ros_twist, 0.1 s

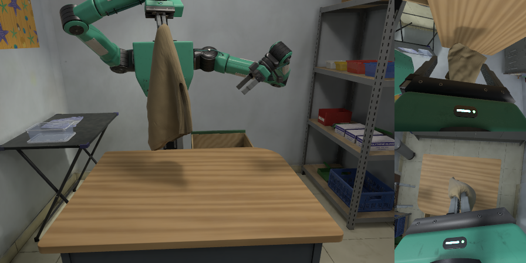R 551 27 1383, 53 11 -84, 24 -97 2, 5. L 534 346 1151, -2 -73 -68, 100 -3 0, 110. Base. Camera 1657 87 1347, -95 6 -32, 6 100 -2

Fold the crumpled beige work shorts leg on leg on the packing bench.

right_twist: {linear: {x: -0.024, y: -0.034, z: 0.001}, angular: {x: 0.00, y: 0.05, z: 0.32}}
right_gripper: {position: 0.000}
left_twist: {linear: {x: -0.012, y: -0.031, z: -0.009}, angular: {x: -0.04, y: -0.03, z: -0.03}}
left_gripper: {position: 0.110}
cmd_vel: {linear: {x: 0.000, y: 0.000}, angular: {z: 0.00}}
